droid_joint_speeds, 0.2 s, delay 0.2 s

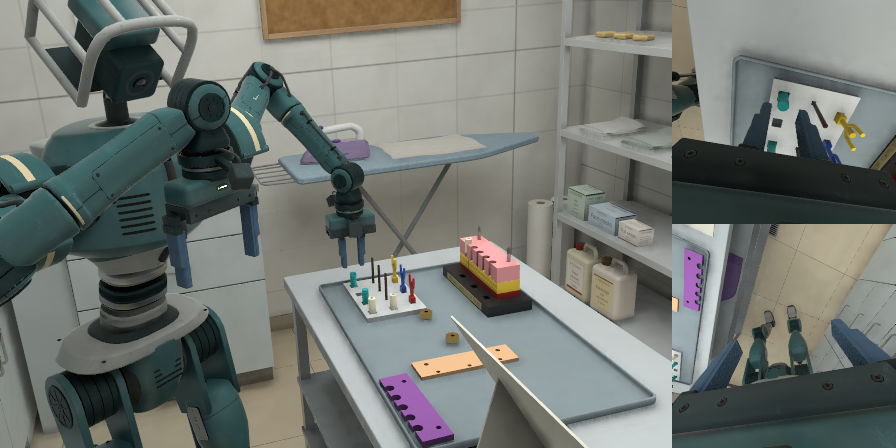R joints 96 34 -65 106 -76 115 -103, 396 -128 1229, 0 0 -100, 0 -100 0, 110. L joints 60 128 -107 123 83 -46 138, 106 524 932, 0 1 -100, 61 79 0, 31. Torso joints 492. Base. Camera 1064 -689 1573, -60 73 -33, 78 62 -6

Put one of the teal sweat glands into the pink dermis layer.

[0.00, 0.00, 0.00, 0.00, 0.00, 0.00, 0.00, 0.00, 0.03, -0.08, -0.10, -0.06, -0.06, 0.06, 0.04, 0.72, -0.001, 0.000, 0.000, 0.00]
